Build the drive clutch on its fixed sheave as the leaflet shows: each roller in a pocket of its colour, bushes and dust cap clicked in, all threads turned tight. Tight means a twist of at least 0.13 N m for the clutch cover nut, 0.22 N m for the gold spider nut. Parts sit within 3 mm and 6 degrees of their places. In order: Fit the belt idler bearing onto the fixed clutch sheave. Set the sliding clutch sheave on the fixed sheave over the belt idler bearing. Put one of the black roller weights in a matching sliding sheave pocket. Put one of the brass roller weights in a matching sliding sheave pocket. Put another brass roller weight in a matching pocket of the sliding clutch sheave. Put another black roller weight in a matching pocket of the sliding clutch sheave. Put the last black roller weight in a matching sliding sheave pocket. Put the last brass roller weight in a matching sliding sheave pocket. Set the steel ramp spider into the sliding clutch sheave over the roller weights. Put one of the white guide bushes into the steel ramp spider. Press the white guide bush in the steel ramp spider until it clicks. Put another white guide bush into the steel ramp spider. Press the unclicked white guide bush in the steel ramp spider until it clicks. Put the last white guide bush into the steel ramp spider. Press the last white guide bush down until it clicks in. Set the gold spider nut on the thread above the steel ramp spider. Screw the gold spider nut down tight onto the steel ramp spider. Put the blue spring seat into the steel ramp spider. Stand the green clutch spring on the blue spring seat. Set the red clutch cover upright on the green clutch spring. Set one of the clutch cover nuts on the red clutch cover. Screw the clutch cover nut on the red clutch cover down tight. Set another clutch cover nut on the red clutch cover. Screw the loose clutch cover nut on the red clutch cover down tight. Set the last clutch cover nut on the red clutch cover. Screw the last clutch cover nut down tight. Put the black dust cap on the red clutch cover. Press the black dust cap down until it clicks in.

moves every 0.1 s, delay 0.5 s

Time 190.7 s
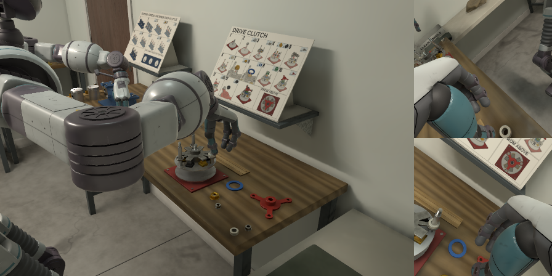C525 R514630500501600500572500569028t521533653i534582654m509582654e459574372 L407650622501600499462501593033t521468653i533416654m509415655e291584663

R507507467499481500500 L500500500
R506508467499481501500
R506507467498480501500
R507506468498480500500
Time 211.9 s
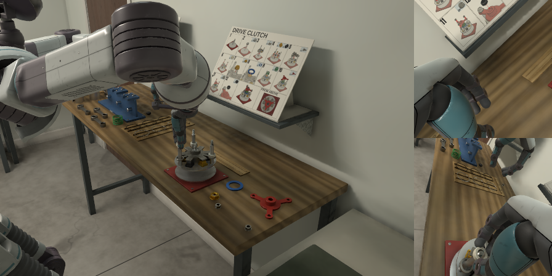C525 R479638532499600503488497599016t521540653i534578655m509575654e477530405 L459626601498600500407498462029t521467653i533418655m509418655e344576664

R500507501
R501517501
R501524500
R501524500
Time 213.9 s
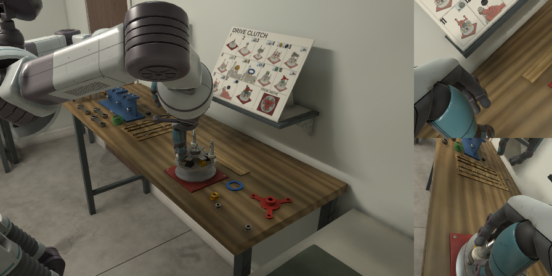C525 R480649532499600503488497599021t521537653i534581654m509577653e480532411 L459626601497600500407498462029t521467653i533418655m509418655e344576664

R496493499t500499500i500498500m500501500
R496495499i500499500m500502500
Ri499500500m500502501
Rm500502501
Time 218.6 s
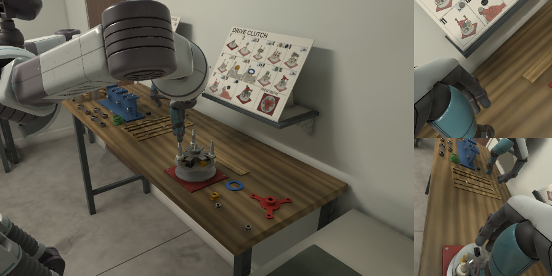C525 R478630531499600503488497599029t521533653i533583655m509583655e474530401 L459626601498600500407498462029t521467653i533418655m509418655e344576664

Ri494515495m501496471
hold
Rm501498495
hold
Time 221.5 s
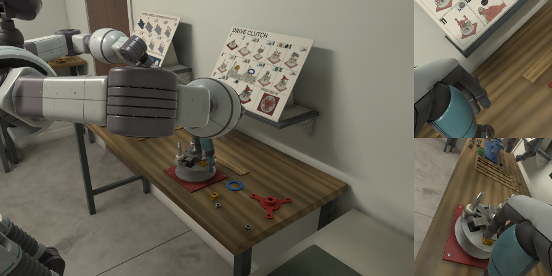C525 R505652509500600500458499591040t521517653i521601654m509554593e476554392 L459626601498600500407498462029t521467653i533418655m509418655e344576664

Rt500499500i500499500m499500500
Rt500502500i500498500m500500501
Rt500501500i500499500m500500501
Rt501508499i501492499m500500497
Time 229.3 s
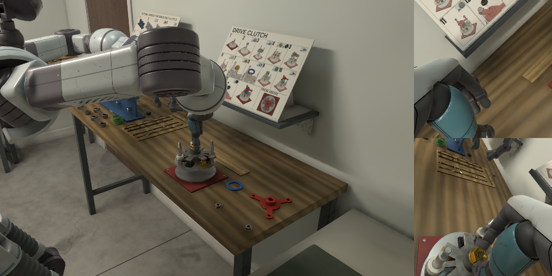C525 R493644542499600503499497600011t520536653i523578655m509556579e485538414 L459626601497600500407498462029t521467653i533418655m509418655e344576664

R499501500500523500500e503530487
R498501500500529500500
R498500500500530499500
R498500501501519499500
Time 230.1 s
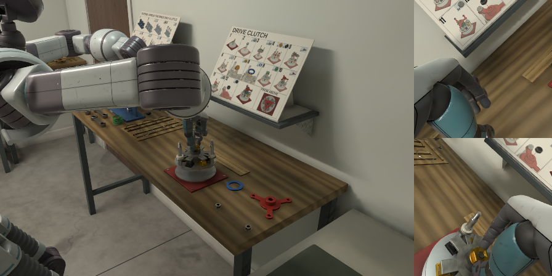C525 R492644541501600503561498579011t521536653i523578655m509556579e486548410 L459626601498600500407498462029t521467653i533418655m509418655e344577664

hold
hold
hold
R499500501498500500500t504508498i501494498
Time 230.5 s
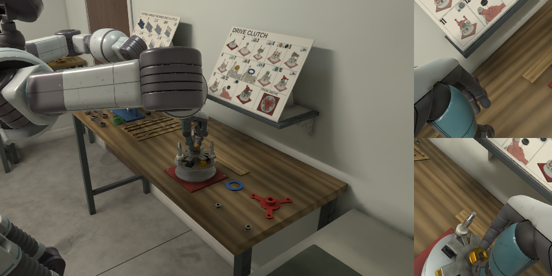C525 R492644541501600503563497578011t521536653i523578655m509556579e486549411 L459626601497600500407498462029t521467653i533418655m509418655e344576664

R498501502496500501500t501503499i500498499
Rt499500500i500501500
Rt500499500
Ri500501500
Rt501499500i500501500
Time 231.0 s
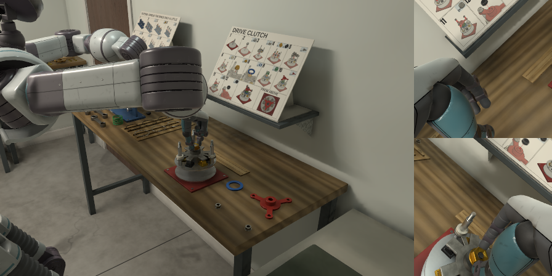C525 R492644541501600503563497578011t521536653i523578655m509556579e486548411 L459626601497600500407498462029t521467653i533418655m509418655e344577664

Rt501497500i500503500
R501501501t500493500i499508500m500499503
Rt500492500i498512499m500500507
R502500502t500491500i498511500m500500507
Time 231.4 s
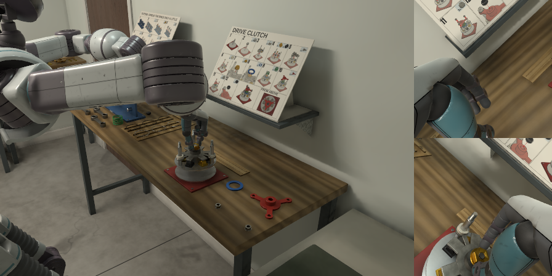C525 R492644541500600500563500578014t521534653i523580655m509556579e487546414 L459626601497600500407498462029t521467653i533418655m509418655e344577664

R502500503t500490500i499509500m500500508
R503500503t500489500i499509500m500500507
R504500503t500491500i500507500m500499506
R504500504t500495500
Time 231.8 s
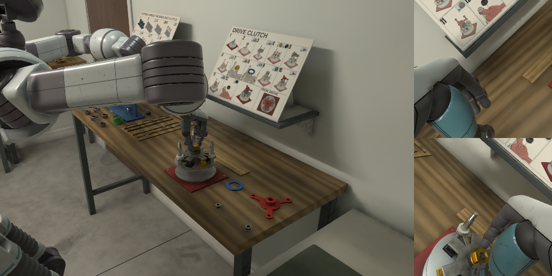C525 R492645542500600500563500578023t521528653i522587655m509555582e487546414 L459626601497600500407498462029t521467653i533418655m509418655e344577664

R504500505
R503501506
R500500512
R498500518
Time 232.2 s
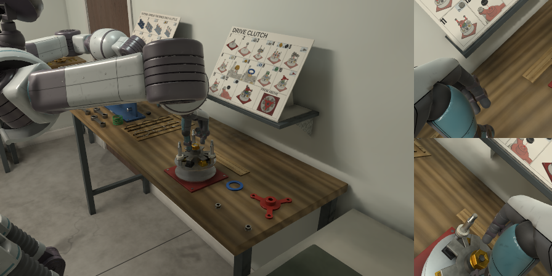C525 R493645543500600500563500578041t521516654i521599655m509555591e487546415 L459626601497600500407498462029t521467653i533418655m509418655e344576664

R501500520
R505500519t502504500
R510500516
R514500512t500510500
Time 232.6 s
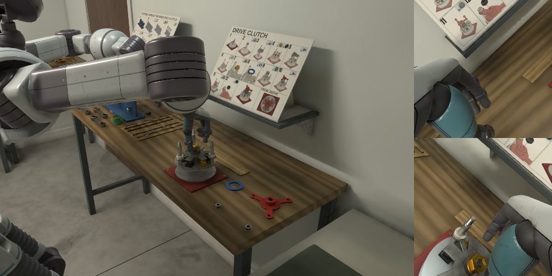C525 R494645546500600500563500578043t521514654i521601655m509554593e488545419 L459626601497600500407498462029t521467653i533418655m509418655e344577664

R516501506t497510499
R518501501t494510499
R518501495t491507499
R515501490e497504488
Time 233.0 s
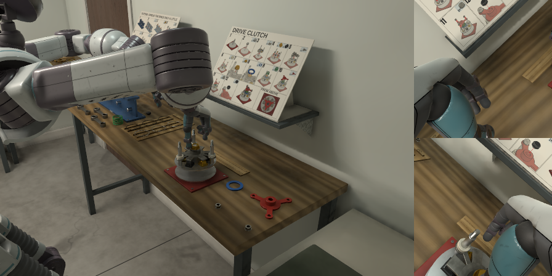C525 R495645553500600499563501578049t524509653i521601655m509554593e491542427 L458626601498600500407498462029t521467653i533418655m509418655e344576664

R509500486t496500500e496505484
R504500485t499496500e496507484
R499497486t502494501
R493503486
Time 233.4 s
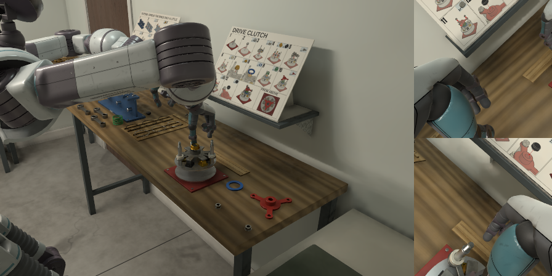C525 R501645555500600499563500578038t522520653i521601655m509554593e491542429 L459626602498600500407498462029t521467653i533418655m509418655e344577664

R489502489t503495501
R486500494
R484499499t504496500
R483500504t506497500
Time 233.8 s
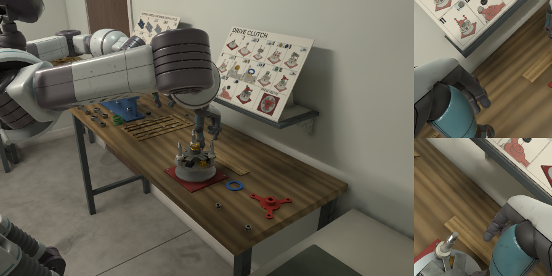C525 R504644549500600500563500578038t519519653i521601655m509554593e489544422 L459626601498600500407498462029t521467653i533418655m509418655e344576664

R485500509t507498500
R489500514t508501501
R495500517t507505501
R501500518t506508500
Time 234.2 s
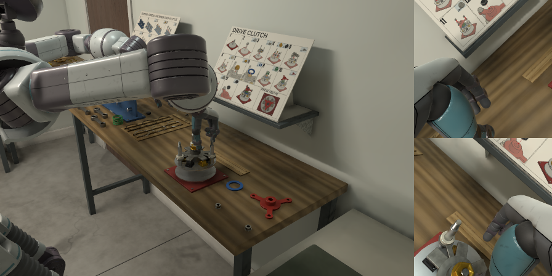C525 R500645545500600500562500578042t517515653i521601655m509554593e488545418 L459626601497600500407498462029t521467653i533418655m509418655e344576664

R507500516t503510500
R512500512t500510500
R515500507t497508500
R517500501t495505500
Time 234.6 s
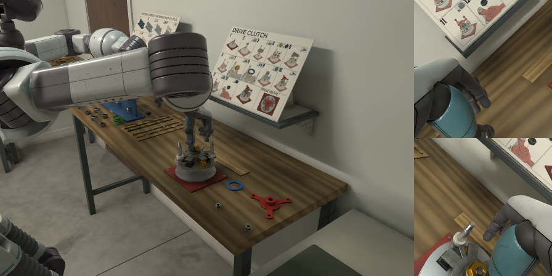C525 R494645549500600500562500578050t523507653i521601655m509554593e490544423 L459626601498600500407498462029t521467653i533418655m509418655e344576664

R516501496t493502499
R514501491t494499500
R509501487t495497500e496505485
R504499485t498496500e495505483
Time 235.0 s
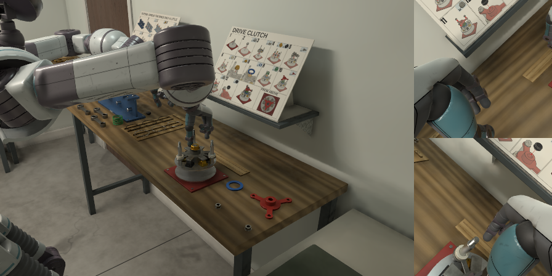C525 R497645555500600499563500578041t529516653i521601655m509554593e491542429 L459626602498600500407498462029t521467653i533418655m509418655e344576664

R498500485t499494500e495505483
R493498486t501492500e495504484
R488501489t501494500e497505489
R486500493e498504494
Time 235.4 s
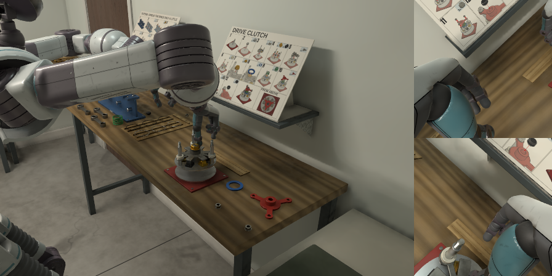C525 R503645552500600500563500578037t522520653i521601655m509554593e490543426 L459626601498600500407498462029t521467653i533418655m509418655e344576664

R484502499t503495501
R484500504t505497501
R486500510t506499501
R490500514t507502500
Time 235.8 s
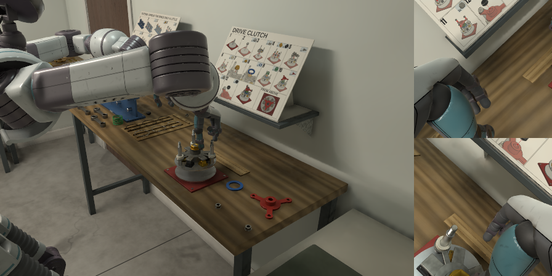C525 R502645546500600500563500578041t519516653i521601655m509554593e489545419 L459626601498600500407498462029t521467653i533418655m509418655e344576664

R495500517t506505500
R501500517t505508500
R507500516t503510500
R512500513t500511500
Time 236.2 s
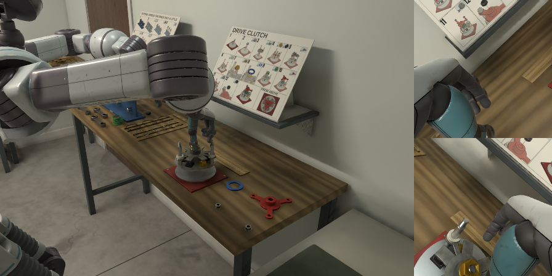C525 R497645546500600500562500578048t518509653i521601655m509554593e489545420 L459626601497600500407498462029t521467653i533418655m509418655e344576664

R515500508t497510500
R518500502t495508500
R517500496t492506500
R515500491t492503499
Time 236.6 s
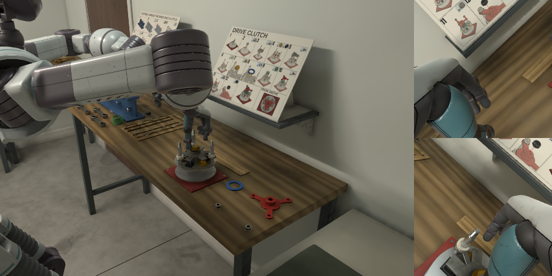C525 R495645553500600499563501578048t526509653i521601655m509554593e491543427 L459626601498600500407498462029t521467653i533418655m509418655e344576664

R510500487t493499499
R505500485t496496500
R498500486t500495501
R494500487t502495501
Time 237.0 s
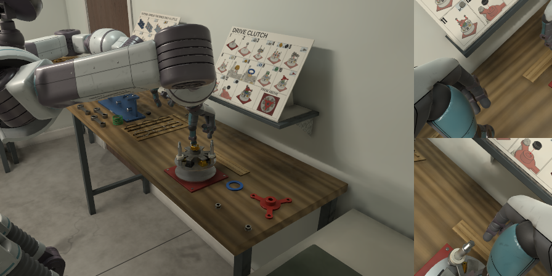C525 R500645555500600499563501578039t527518653i521601655m509554593e491542428 L459626602498600500407498462029t521467653i533418655m509418655e344576664

R489500490t503494501e497507487
R486500493t504495500e498506493
R484501499
R484501504t506496500
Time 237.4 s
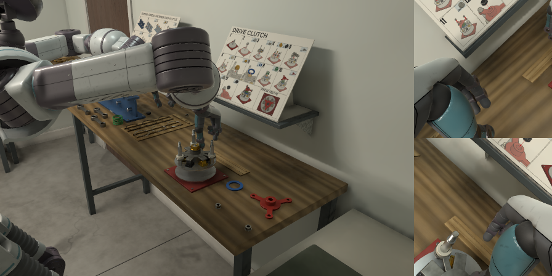C525 R504645549500600500563500578038t519520653i521601655m509554593e489543422 L459626601498600500407498462029t521467653i533418655m509418655e344576664

R486500510t507499500
R489500514t508502500
R495500517t507505500
R501500518t505507500
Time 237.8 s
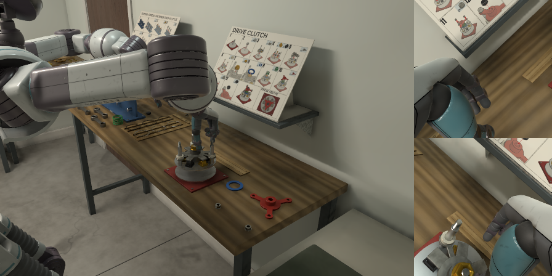C525 R499646545500600500562500578044t517514653i521601655m509554593e489545418 L459626601497600500407498462029t521467653i533418655m509418655e344576664

R508500516t502509500
R512500512t499509500
R515500507t497509500
R517500502t494508500
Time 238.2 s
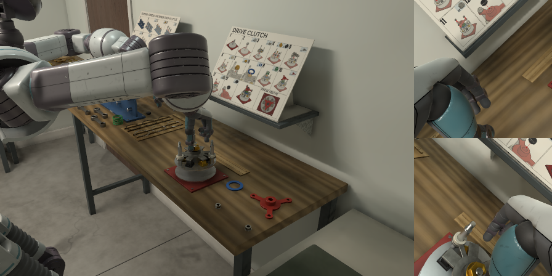C525 R494646549500600500562500578049t523508653i521601655m509554593e490544423 L459626601498600500407498462029t521467653i533418655m509418655e344576664

R517500496t492506500
R515501492t492501500
R509501493t493498500
Rt498495500
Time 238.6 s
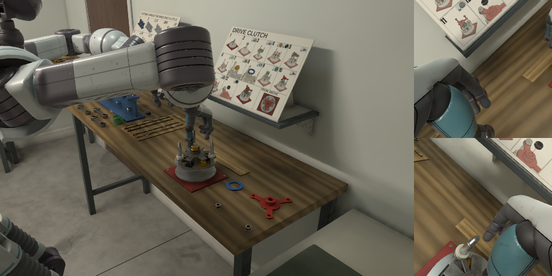C525 R497646554500600499563501578044t529513653i521601655m509554593e492543429 L459626602498600500407498462029t521467653i533418655m509418655e344576664

R500499501t500494500
Rt501493500
R500500500t502493500
R500500493
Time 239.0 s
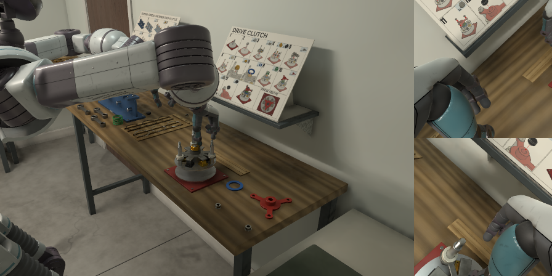C525 R503646552500600500563500578037t521520653i521601655m509554593e491543426 L459626601497600500407498462029t521467653i533418655m509418655e344576664

R500500487t503494501
R497500484t502493501
R493500485t502491501e495506482
R488501488e496506486
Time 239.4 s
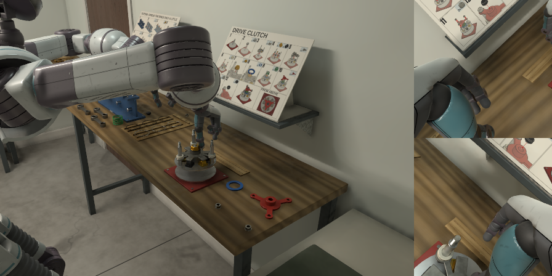C525 R504646553500600500563500578039t519518653i521601655m509554593e491543427 L459626602497600500407498462029t521467653i533418655m509418655e344576664

R485501492t503492500e498507492
R483499499t504494500
R484500504t505497500
R485502509t506501500
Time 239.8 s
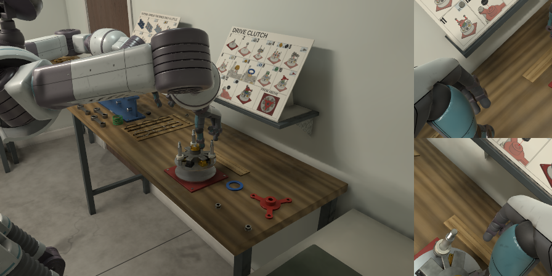C525 R503645548500600500562500578041t520517654i521601655m509554593e489544421 L459626601498600500407498462029t521467653i533418655m509418655e344576664

R490500514t505504500
R496500516t502505500
R502501515t501507500
R507500514t500509500
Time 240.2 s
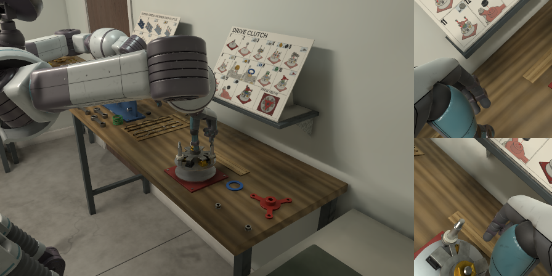C525 R498645546500600500562500578049t519508653i521601655m509554593e489545419 L459626601498600500407498462029t521467653i533418655m509418655e344576664

R512500511t498510500
R515500507t496510500
R518500502t494510499
R517501496t491507499
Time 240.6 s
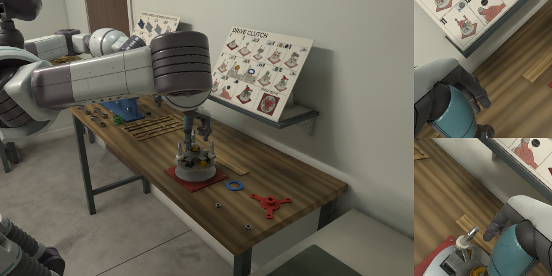C525 R495646551500600500563500578050t525507653i521601655m509554593e491544426 L459626601498600500407498462029t521467653i533418655m509418655e344576664

R515501490t493503499
R510500486t495499500
R504499485t499496500
R498499486t501495501
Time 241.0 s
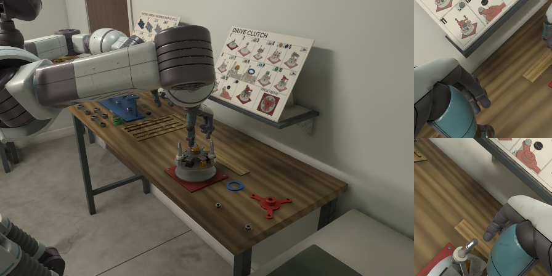C525 R499645555500600499563500578040t526517653i521601655m509554593e492543429 L459626602498600500407498462029t521467653i533418655m509418655e344576664

R494500487t502496501
R489501490t503495501
R486500493t504496500
R484500499
